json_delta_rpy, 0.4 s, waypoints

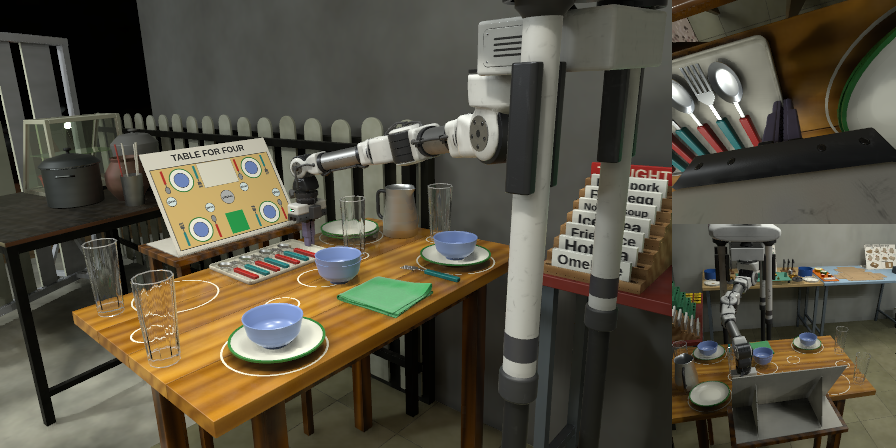R 919 -98 759, -1 0 -100, 2 -100 0, 3. Base. Camera -231 838 1216, 71 -65 -27, -68 -73 -5

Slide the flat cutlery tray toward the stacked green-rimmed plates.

{"arm": {"position": {"x": 3.2, "y": -3.4, "z": -1.0}, "rotation": {"roll": -0.3, "pitch": -0.3, "yaw": 0.0}, "grip": 0.14}, "base": {"forward": 0.3, "left": 0.0, "turn_left": 0.0}}
